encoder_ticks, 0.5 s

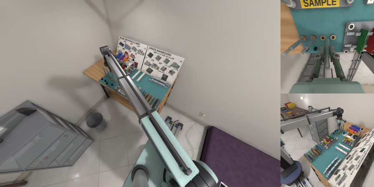R joints -64 92 264 256 0 -92 64, 477 882 148, 0 0 -100, 0 -100 0, 14. Torso joints 647. Base. Camera 15 210 826, 47 32 -82, 56 -83 0
1318,3098,264,256,2046,1000,2777,14,647,0,0,2048

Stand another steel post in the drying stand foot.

1376,3120,210,202,2047,977,2720,0,647,0,0,2048
